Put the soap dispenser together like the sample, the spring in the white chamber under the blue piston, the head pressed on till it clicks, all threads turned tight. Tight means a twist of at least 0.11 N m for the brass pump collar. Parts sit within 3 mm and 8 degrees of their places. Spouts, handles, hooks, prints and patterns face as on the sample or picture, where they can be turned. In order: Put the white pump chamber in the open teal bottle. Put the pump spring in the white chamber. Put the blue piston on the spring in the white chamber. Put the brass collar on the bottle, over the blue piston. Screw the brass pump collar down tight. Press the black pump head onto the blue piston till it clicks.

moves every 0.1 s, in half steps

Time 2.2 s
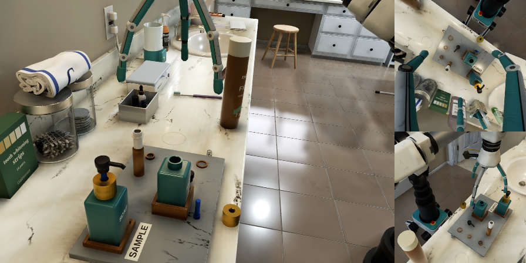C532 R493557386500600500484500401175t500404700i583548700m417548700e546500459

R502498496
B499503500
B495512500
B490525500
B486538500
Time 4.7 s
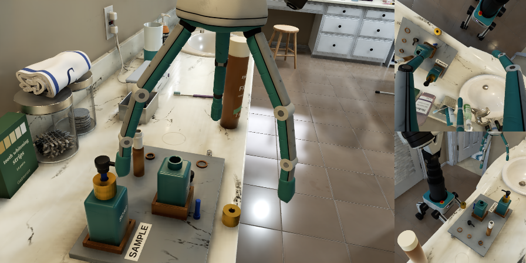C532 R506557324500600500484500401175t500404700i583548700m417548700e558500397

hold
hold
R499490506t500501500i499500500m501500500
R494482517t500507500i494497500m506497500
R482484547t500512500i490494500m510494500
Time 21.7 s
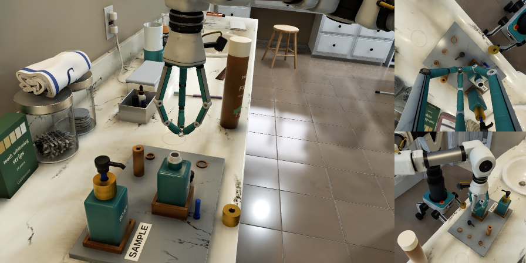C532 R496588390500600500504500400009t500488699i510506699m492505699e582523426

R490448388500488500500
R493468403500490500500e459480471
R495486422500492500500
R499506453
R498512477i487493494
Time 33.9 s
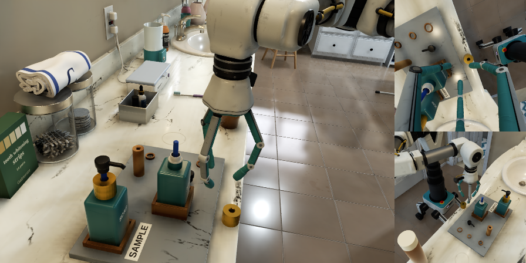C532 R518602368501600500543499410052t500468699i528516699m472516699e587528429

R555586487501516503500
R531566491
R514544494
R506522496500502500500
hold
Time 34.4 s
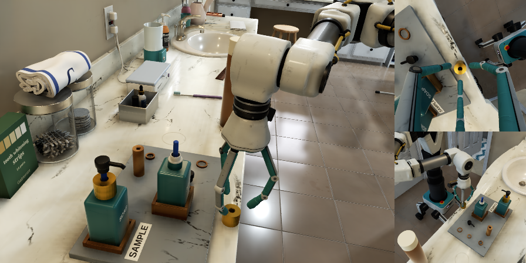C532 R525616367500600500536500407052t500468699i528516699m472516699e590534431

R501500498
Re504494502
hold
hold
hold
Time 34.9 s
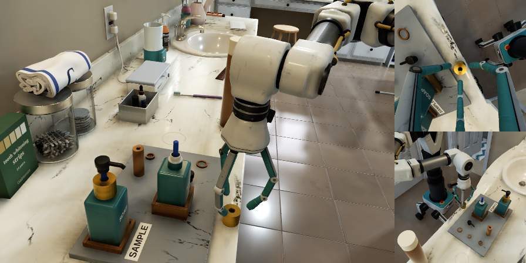C532 R525616367500600500536500407052t500468699i528516699m472516699e590534431

hold
R501506498
R499516497
R501526498
R502530496t500502500i498499500m502499500
R502524496t500505500i496498500m504498500
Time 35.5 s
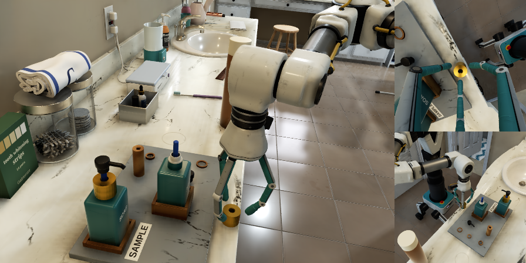C532 R525621367500600500536500407050t500469699i527516699m473516699e590535431

R502518496
Rt500504500i496498500m504498500
Rt500504500i496498500m504498500
R501498498t500504500i496498500m504498500
Rt500504500i496498500m504498500
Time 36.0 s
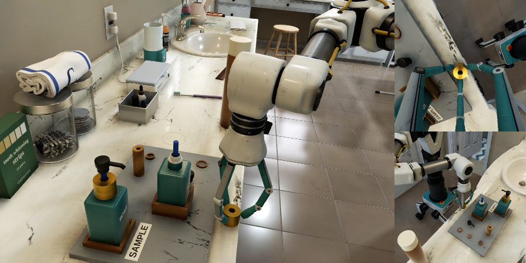C532 R525623367500600500536500407036t500476699i521512699m479512699e590536430

Rt500504500i496498500m504498500
R501496498t500500501i500499500m500499500
R501484498t500505499i494496498m506496498
R501466498500498500500t500510497i487492496m513492496
R499438497500488500500t500514495i482490494m518490494
R495414497500478500500
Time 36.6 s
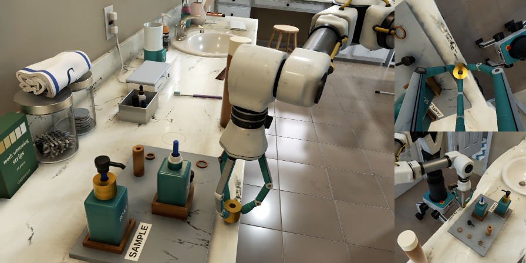C532 R525618367500600500537500407032t500478699i519512699m481511699e590535431

R486402497500466500500
R479402498500460500500m516490494e492460494
R472410498500456500500e488458492
R469414500500454500500
R465420499501452498500
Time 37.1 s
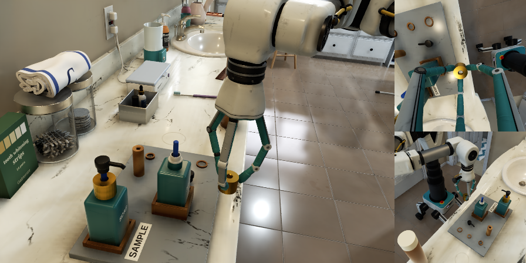C532 R520599367500600499562500422031t500479699i519512699m481511699e588526429

R462422501503452499500
R458426500502454501500
R455428501500454500500
R453430500500454500500
R448430502500454500500
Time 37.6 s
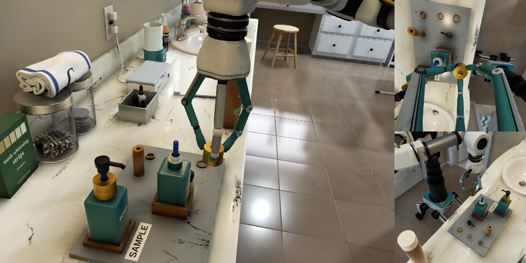C532 R511583367500600500585500448031t500479699i519512699m481511699e581521425

R443432499502454501500
R437438501502456501500e459476471
R442458501502464501500e462484473
R449480500499472502500e472492480
R469504500500482500500
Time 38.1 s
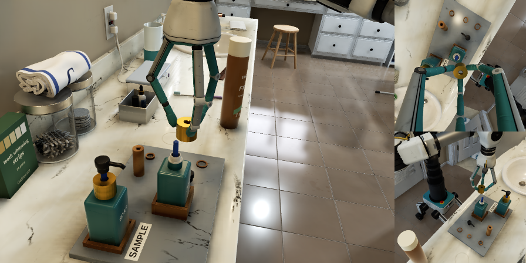C532 R498573368500600500597500475031t500479699i519512699m481511699e573516418

R485514499499488502500
R496512498i484489494m517491494
hold
hold
hold
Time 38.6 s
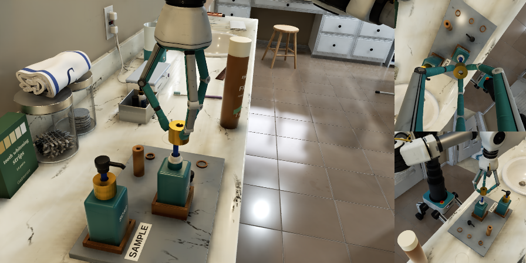C532 R496575368500600500598500481031t500479699i520511699m482512699e572517418

hold
R504498497
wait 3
R498506508
R494516517
R494534522
R496548518
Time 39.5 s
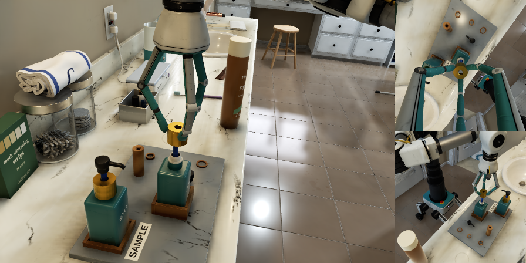C532 R495578371500600499598500480031t500479699i520511699m482512699e573519419

R497550510
R500546504t500511497i482490494m515490495
R500538500
R503534499
R502528496
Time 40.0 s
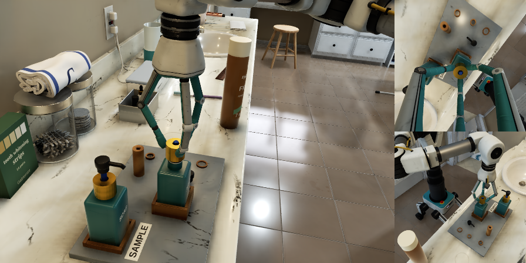C532 R495588372500600500598500481031t500478699i519512699m481511699e573524420

R502524496e498504499
R502514496e498502499
hold
hold
hold
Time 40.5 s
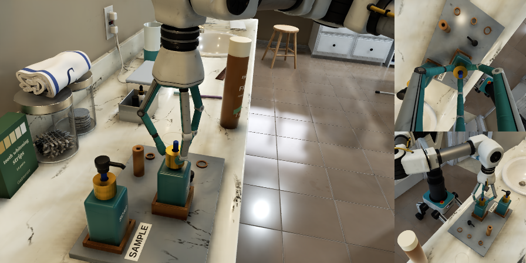C532 R495591372500600500598500481031t500478699i519512699m481511699e573525420

hold
R502500496500524500500
R502500496500552500500
R501500498500588500500
R501500498500612500500e502496501
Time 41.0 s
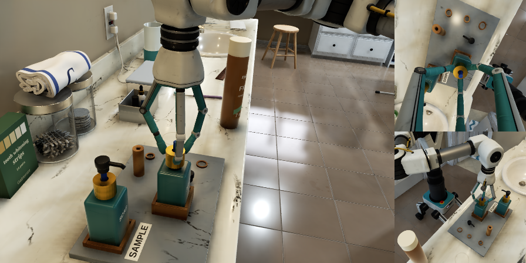C532 R495591372500600500590500457031t500478699i520511699m482511699e573525420

R501500498500628500500
R501500498500634500500
R501500498500636500500e502496501
R501500498500636500500
R503500499500636500500e501488498
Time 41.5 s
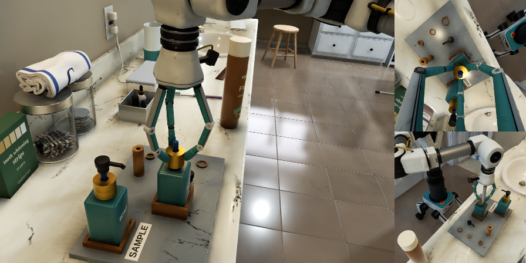C532 R495591372500600500517500401031t500478699i520511699m482511699e573523420

R503500499500636500500
R503500499500636500500
R503500499500636500500
R503500499500636500500e502494501
R503500499500636500500
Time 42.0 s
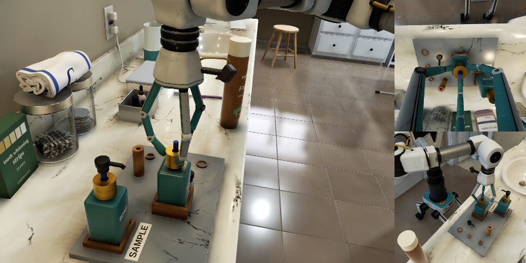C532 R495592372500600500426500433031t500478699i519511699m481511699e574522420

R503500499500636500500
R504500497500634500500e504494502
R504500497500634500500
R504500497500634500500
R504500497500636500500e501490498
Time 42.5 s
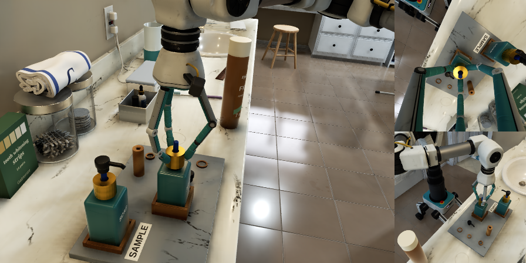C532 R495592372500600500403500526031t500478699i519512699m481511699e574520420

R504500497500636500500
R504500497500636500500
R504500497500632500500e502492501
R504500497500616500500
R504500497500592500500t500508498i487492496m512493496
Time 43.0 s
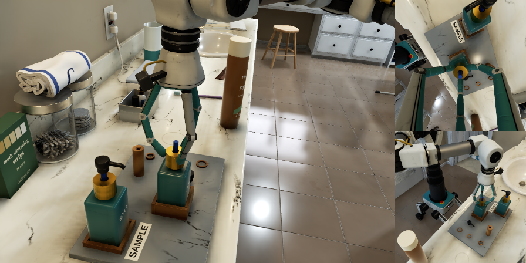C532 R495592372500600500467500594031t500478699i520511699m482511699e574517419

R504500497500556500500t500503499i495498499m504498499
R504500497500528500500t500499500i500501500m499500500
Rt500499500i500501500m498500500
Rt500498500i501501500m498500500
Rt500498500i501501500m498501500
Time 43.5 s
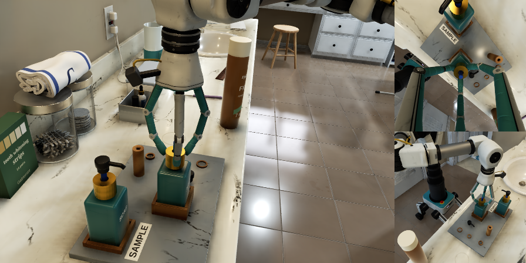C532 R495592372500600500492500600036t500476699i522513699m480512699e574517419

Rt500496500i503502500m497502500
Rm497502500
Rm497502500
Rt500499500m498501500
Rt500499500m498500500
Rt500499501
Rt500499501
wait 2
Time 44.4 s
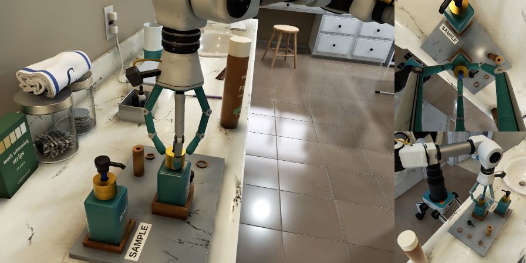C532 R495592372500600500492500600045t500471700i525515699m475514699e574517420

R501498498500476500500
R501498498500448500500
R501498498500414500500e501506503
R501498498500392500500
R502498496500376500500
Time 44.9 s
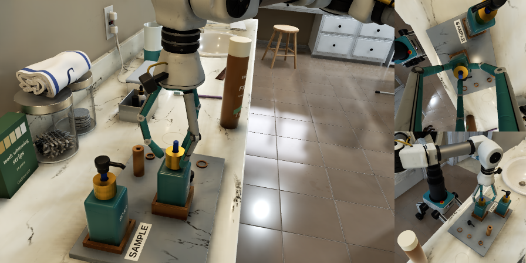C532 R495592372500600500444500583045t500471700i525515699m475514699e574518420

R502498496500370500500e499512502
R501500498500370500500
R501498498500370500500
R501498498500370500500e499512502
R501498498500368500500
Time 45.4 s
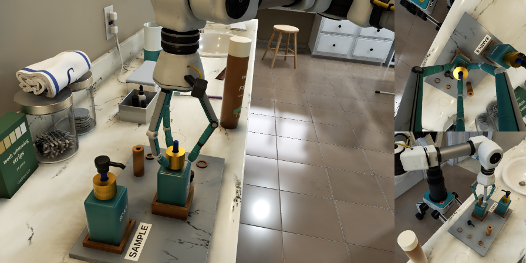C532 R495592372500600500400500502045t500471700i525515699m475514699e574520420

R499498497500368500500
R502498496502368501500e501510503
R502500496502370501500
R502498496500370500500
R502496496500370500500e501510503
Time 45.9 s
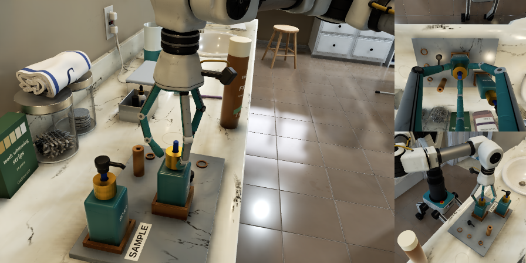C532 R495593372500600500442500418045t500471700i525515699m475514699e573522420

R503496499500368500500
R501496498500368500500e498502499
R501496498500368500500
R502498496500370500500
R502498496502370501500
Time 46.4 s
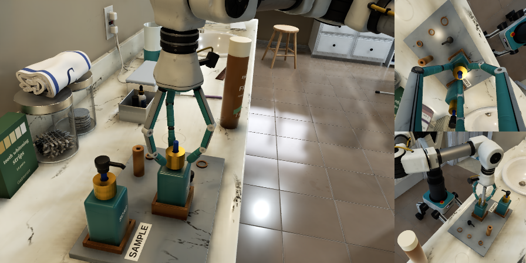C532 R495592372500600500535499406045t500471700i525515699m475514699e573523420

R503498499502370501500e501510503
R501498498502372501500t500503500i498498500m502499500
R504496497500388500500t500506500i496497500m504498500
R502496496500410500500e500504500
R504496497500444500500t500506500i496498500m504498500
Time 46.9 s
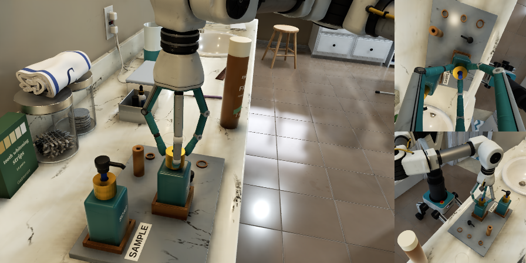C532 R495592372500600500592500462036t500476700i521512699m478512699e573525420

R502498496t500501499i496498500m504498500
Ri496498500
R501500498500502500500t500505499i497498499
R501498498500524500500t500512498i491495497m508495498
R503498499500550500500t500516496i484491494m515491495
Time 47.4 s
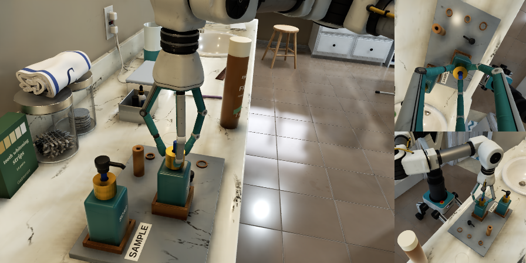C532 R495592372500600500592500462032t500478700i520511699m480512699e573525420

R504498497500584500500t500516495i483490494m516489494e502496501
R504498497500608500500
R502498496500624500500t500514496
R502498496500630500500m515488494e502496501
R502498496500630500500
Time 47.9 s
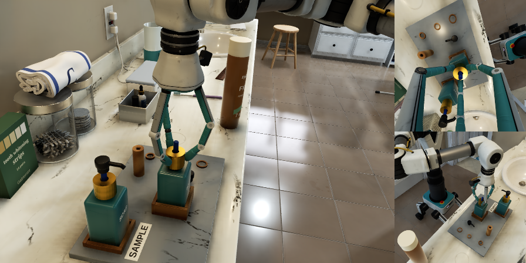C532 R495593372500600500535500406031t500479699i519511699m481512699e573524420

R502498496500630500500
R502498496500630500500e502496501
R502498496500632500500
R502498496500632500500e501488498
R502498496500632500500
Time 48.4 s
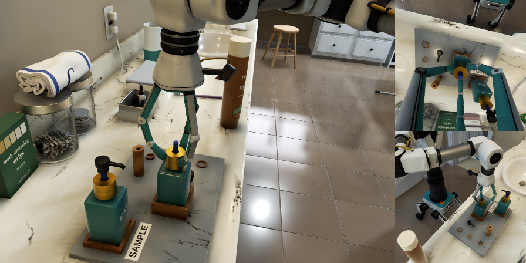C532 R495593372500600500443500418031t500479699i519511699m481512699e573522420

R501498498500632500500
R501498498500632500500
R501498498500632500500e504496502
R502498496500630500500
R502498496502630501500m515487494e501488498
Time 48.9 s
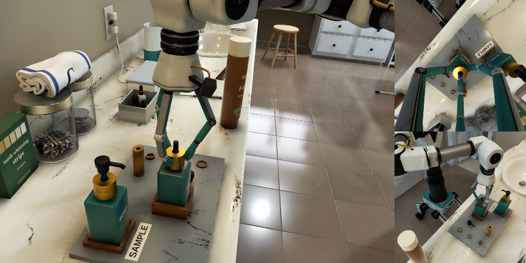C532 R495593372500600500400500501031t500479699i519511699m481512699e574521420

R502498496500630500500
R501498498500632500500
R501498498500632500500e504494502
R503498499500632500500
R501498498502628501500
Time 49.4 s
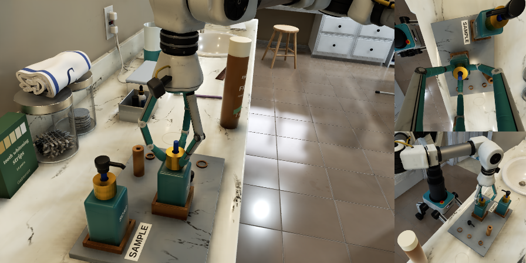C532 R495593372500600500444500583031t500479699i519511699m481512699e574519419

R501498498502612501500e504492502
R503498499502590501500t500510497i487493496m512490496
R504498497500556500500t500504499i496498499m504497499
Rt500499500i501500500m500501500
Rt500499500i501501500m499501500
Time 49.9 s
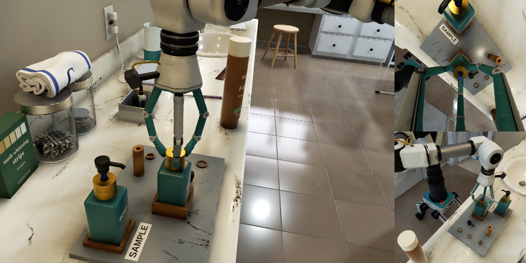C532 R495593372500600500491500600034t500477699i521512699m480513699e574517419

Rt500498500i501501500m498500500
Rt500498500i501501500m497500500
R501498498t500495500i504503500m495502500
Rt500495500
Rm498501500
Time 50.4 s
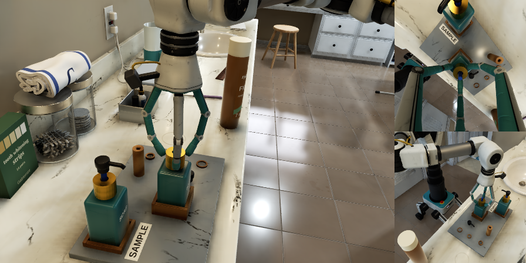C532 R495593372500600500491500600045t500471699i525515700m475515699e574517419

Ri501500500
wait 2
R502496496500476500500
R502496496500450500500
R502498496500414500500
R503498499500392500500e503506504
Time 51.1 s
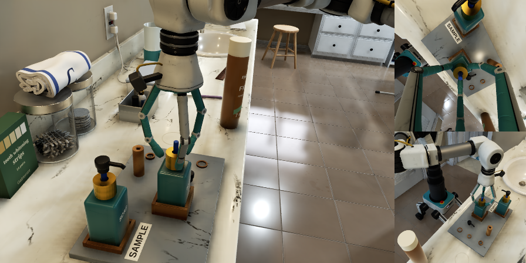C532 R495593372500600500468500595046t500471699i525515700m475515699e574518419

R503498499500376500500
R501496498500372500500
R502498496500370500500
R501498498500368500500e501510503
R503498499500368500500
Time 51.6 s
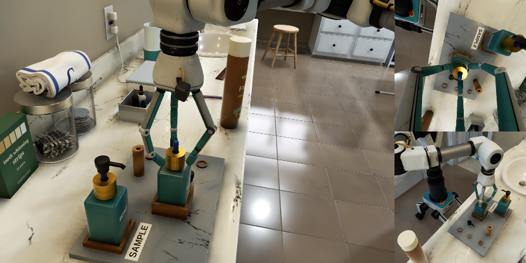C532 R495593372500600500405500530046t500471699i525515700m475515699e573520420

R501496498500368500500
R502496496500370500500
R501498498500370500500e501510503
R504498497500370500500
R504496497500368500500
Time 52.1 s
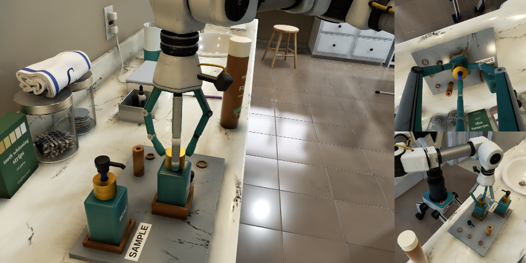C532 R495593372500600500421500438046t500471699i525515700m475515699e573522420

R502496496500368500500e501510503
R501498498500368500500
R501498498500370500500e498502499
R501496498500370500500
R502496496500370500500
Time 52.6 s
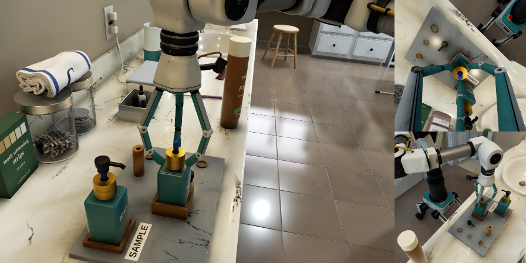C532 R495593372500600500506500400046t500471699i525515700m475515699e573523420

R502498496502368501500
R501500498502368501500e501512503
R501498498500372500500t500502500i498499500m502499500
R504496497500388500500t500505500i496497500m504497500
R502496496500412500500i496497500m504497500e500502500
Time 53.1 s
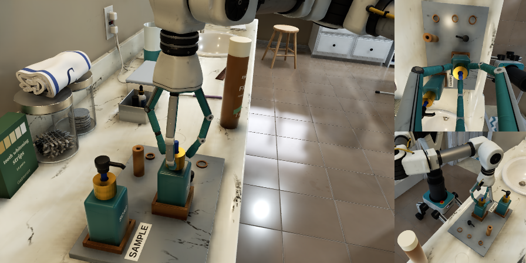C532 R495593372500600500584500446041t500473699i524514699m477514699e573525420

R504498497500444500500t500505500i496498500m504497500
Rt500505500i495498500m504498500
Rt500505500m504498500
R501498498500504500500t500503499i497498499m504499499
R502498496500524500500t500507498i491494497m510495497
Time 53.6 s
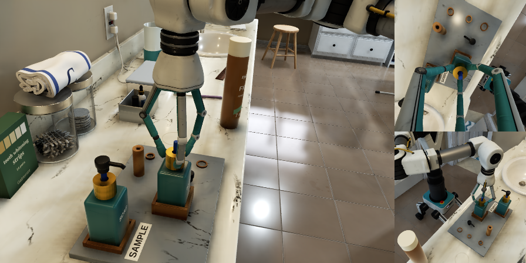C532 R495593372500600500595500468034t500477700i520512700m480511700e573525420

R502498496500550500500t500513496i484490494m517491494
R502498496500584500500t500514495i482490493m518489493
R503498499502608501500m516489494e502496501
R504498497502624501500t500513496
R504496497500628500500
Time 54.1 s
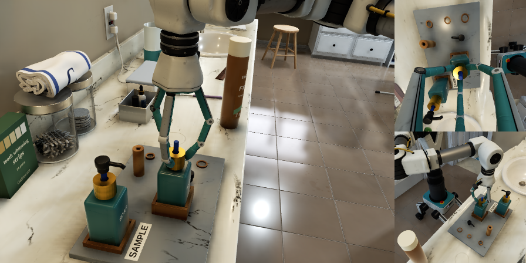C532 R495593372500600500561500420031t500478699i519511699m481510699e573524420

R502498496500630500500m517490494e504496502
R501498498500632500500
R501498498500632500500e499488497
R502498496500632500500
R502496496500632500500
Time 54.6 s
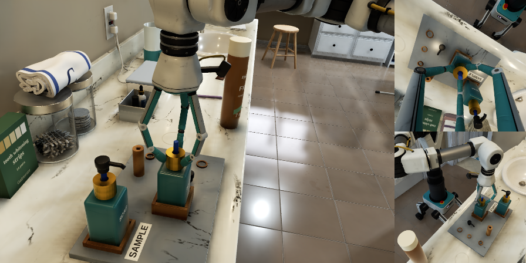C532 R495593372500600500469500405031t500478699i519511699m481510699e573523420

R504498497502632501500
R502498496502630501500e502496501
R504498497500630500500
R504496497500630500500e501488498
R501498498500632500500
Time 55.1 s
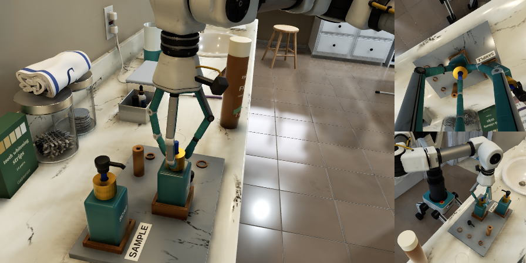C532 R495593372500600500404500472031t500478699i519511699m481511699e573521420

R501498498500632500500
R502498496500632500500i482492494e502496501
R502498496500632500500
R502498496500632500500
R502496496500630500500
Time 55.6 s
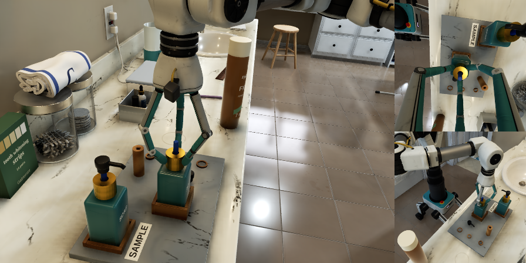C532 R495594372501600500423500564031t500478699i519511699m480510699e573520420

R501498498502628501500
R501498498502612501500t500510498i485493495m514490495e503486499
R501498498502590501500t500511497i482494494m515488494
R502496496499556502500t500512497i479495494m514486494
Ri478497494m513485494
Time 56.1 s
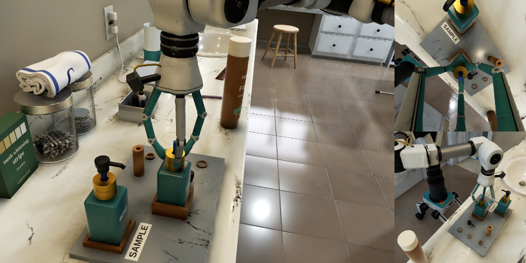C532 R495594372500600500487500599031t500478699i521508699m483513699e574518419

Rm513484494
Ri478498494m512482494
hold
Rt500509498i484497496m510488496
Rt500503499i494500499m503495499
R501494498t500499500i501500500m499500500
Rt500499500i501501500m499500500
Rt500498500i501501500m499501500
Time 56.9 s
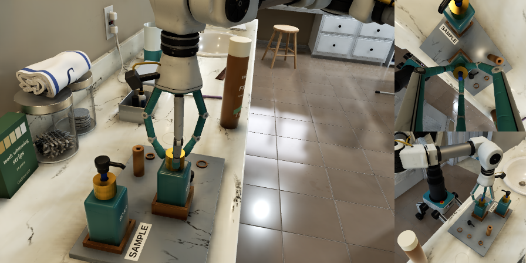C532 R495593372500600500491500600035t500477699i523508699m481515699e574518419

Rt500498500i502502500m498501500
Rt500494500i504504500m494502500
Rt500494500i504505500m493501500
Ri503504500
R504496497t500503500i496500500m502496500
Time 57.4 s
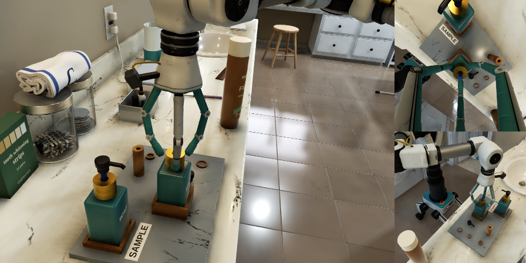C532 R495593372500600500491500600048t500470699i527514699m474516699e574518419

R504486497t500502500i495499499m504496499
R503470499500498500500t500506499i490495498m509494498
R505442504500484500500t500502500i498500500m501499500
R508426515500468500500t500503500i496498500m504498500
R517432535500452500500t500508498i490495497m510494497
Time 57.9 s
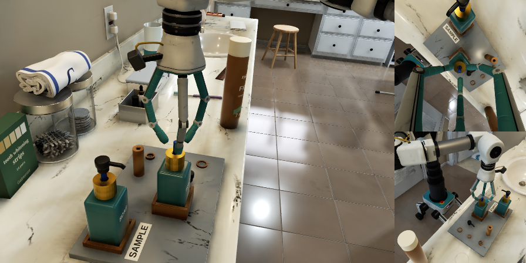C532 R495586373500600500484500599035t500475699i520512699m480512699e575515420

R524456556500442500500t500500501i502501501m498501501
R530502575501430498500t500497501e547514532
R532538580501420498500
R529574572503414499500
R524594556500414500500
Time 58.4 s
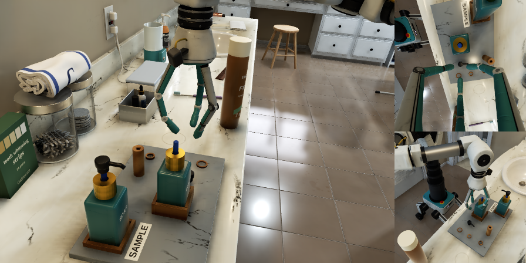C532 R501589389500600500432500573038t500475699i522513700m478513700e584519426

R517608537502422501500
R510614520500434500500
R505604507502456501500e504538506
R502586501e501526503
R503560499
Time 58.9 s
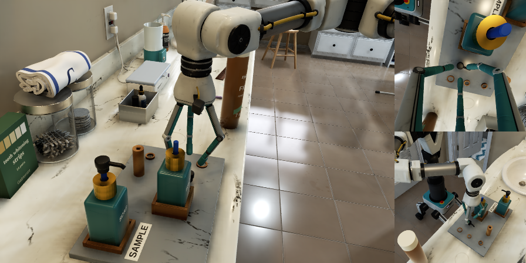C532 R503611394500600500410500543038t500474699i522513700m478513700e587528429

R504538497
R502518496500500500500
hold
hold
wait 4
R501506498
